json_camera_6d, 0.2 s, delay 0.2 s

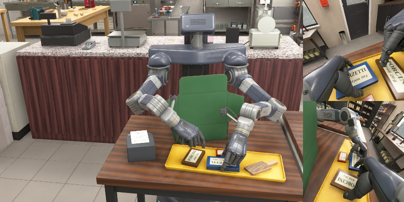R 172 181 1372, 20 78 59, 89 10 -44, 56, tips 15 -2 124, 15 95 125, 6 43 74, -10 40 66, -21 39 59. L 293 251 1337, -38 82 43, 21 -38 90, 51, tips 15 -1 125, 15 -89 125, 6 -44 75, -10 -40 67, -21 -39 60. Base. Camera 775, -4 -92 -38
{"right": {"position": [0.172, 0.181, 1.372], "rotation": [0.401, -0.618, 0.677, 0.893, 0.100, -0.438], "gripper": 0.056, "thumb": [0.015, -0.002, 0.124], "index": [0.015, 0.095, 0.125], "middle": [0.006, 0.043, 0.074], "ring": [-0.010, 0.040, 0.066], "little": [-0.021, 0.039, 0.059]}, "left": {"position": [0.293, 0.251, 1.337], "rotation": [-0.902, -0.431, 0.027, 0.209, -0.381, 0.901], "gripper": 0.051, "thumb": [0.015, -0.001, 0.125], "index": [0.015, -0.089, 0.125], "middle": [0.006, -0.044, 0.075], "ring": [-0.010, -0.040, 0.067], "little": [-0.021, -0.039, 0.060]}, "base": [0.000, 0.000, 0.000]}

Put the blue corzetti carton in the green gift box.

{"right": {"position": [0.177, 0.190, 1.375], "rotation": [0.391, -0.614, 0.686, 0.907, 0.128, -0.402], "gripper": 0.057, "thumb": [0.015, -0.002, 0.124], "index": [0.015, 0.095, 0.125], "middle": [0.006, 0.043, 0.074], "ring": [-0.010, 0.040, 0.066], "little": [-0.021, 0.039, 0.060]}, "left": {"position": [0.293, 0.251, 1.337], "rotation": [-0.902, -0.431, 0.027, 0.209, -0.381, 0.901], "gripper": 0.034, "thumb": [0.015, -0.017, 0.125], "index": [0.016, -0.073, 0.125], "middle": [0.006, -0.044, 0.072], "ring": [-0.010, -0.040, 0.064], "little": [-0.020, -0.039, 0.057]}, "base": [0.000, 0.000, 0.000]}
